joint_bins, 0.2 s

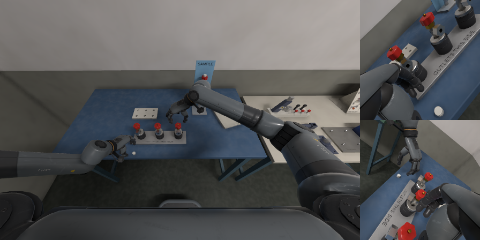R joints 50 39 -53 99 83 -65 -30, 530 12 175, -4 -1 -100, 3 100 -1, 55, tips 17 11 124, 27 82 125, 6 82 125, -13 40 66. L joints 60 91 -120 121 -24 -27 116, 415 284 65, 1 1 -100, -97 24 0, 54, tips 17 -11 124, 27 -82 125, 6 -82 125, -13 -40 66. Torso joints 798. Base. Head 0 52. Camera 126 0 696, 62 0 -79, 0 -100 0

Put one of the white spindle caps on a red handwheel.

128 128 128 127 128 128 128 146 128 128 128 128 128 128 128 128 128 128 128 128 124 123 130 124 126 126 131 135 128 126 128 128 131 128 128 130 128 128 128 128 128 128 128 128 128 128
